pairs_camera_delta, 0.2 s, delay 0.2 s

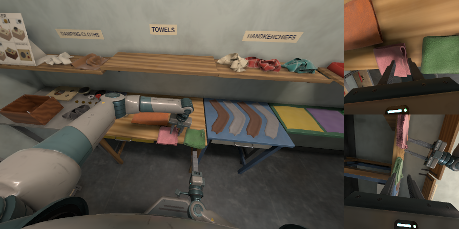R 130 243 679, 10 -66 74, 1 -75 -67, 40. L 20 125 782, -20 64 74, 97 23 6, 44. Base. Camera 1487, 0 -67 -74

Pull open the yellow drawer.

R: position x=+0 y=+0 z=+0 rotation rx=+0.0 ry=+0.1 rz=+0.0 | L: position x=+13 y=+0 z=-2 rotation rx=-0.9 ry=+6.7 rz=-6.1
